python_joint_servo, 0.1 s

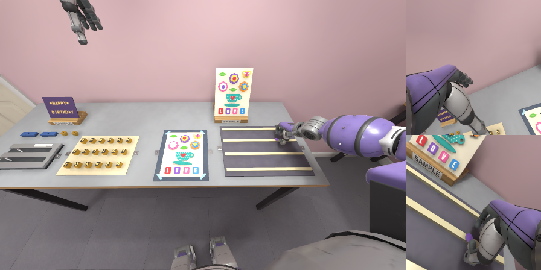R joints 54 73 -82 79 50 -20 47, 431 -489 28, 0 0 -100, 98 -19 0, 17, tips 17 25 106, 17 69 108, 6 44 74, -10 40 66. L joints 100 34 -49 85 58 -103 36, 552 182 492, 0 0 -100, -100 0 0, 96, tips 15 12 123, 21 -106 124, 4 -106 125, -13 -107 122. Torso joints 532. Base. Head -11 52. Camera 87 -15 595, 61 -12 -78, -20 -98 0
right.servo_j([0.936, 1.283, -1.427, 1.387, 0.870, -0.355, 0.814])
right.gripper.move(0.017)
right.move_thumb(0.017, 0.025, 0.106)
right.move_index(0.017, 0.069, 0.108)
right.move_middle(0.006, 0.044, 0.074)
right.move_ring(-0.010, 0.040, 0.066)
left.servo_j([1.738, 0.585, -0.860, 1.479, 1.008, -1.796, 0.637])
left.gripper.move(0.096)
left.move_thumb(0.015, 0.012, 0.123)
left.move_index(0.021, -0.106, 0.124)
left.move_middle(0.004, -0.106, 0.125)
left.move_ring(-0.013, -0.107, 0.122)
torso.move(0.532)
base.move(0.000, 0.000, 0.000)
head.move(-0.198, 0.899)

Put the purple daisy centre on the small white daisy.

right.servo_j([0.923, 1.266, -1.424, 1.368, 0.855, -0.345, 0.826])
right.move_index(0.017, 0.070, 0.108)
left.servo_j([1.738, 0.585, -0.860, 1.478, 1.008, -1.796, 0.637])
